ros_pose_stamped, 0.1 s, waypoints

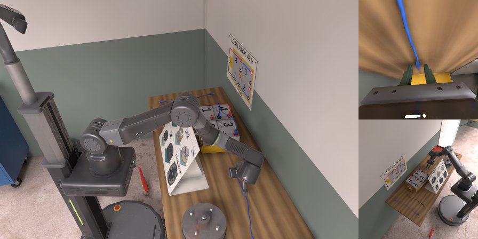R 687 41 20, -11 70 -70, -99 -15 0, 30. Base. Camera 525 -834 1013, -9 79 -61, 100 7 -6
pose: {position: {x: 0.6872, y: 0.0405, z: 0.0205}, orientation: {x: -0.699, y: 0.603, z: 0.292, w: 0.251}}
gripper: {position: 0.0296}
base: {forward: 0.0000, left: 0.0000, turn_left: 0.000}

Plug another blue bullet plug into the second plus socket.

pose: {position: {x: 0.6869, y: 0.0411, z: 0.0177}, orientation: {x: -0.698, y: 0.605, z: 0.289, w: 0.252}}
gripper: {position: 0.0000}
base: {forward: -0.0001, left: 0.0007, turn_left: 0.000}
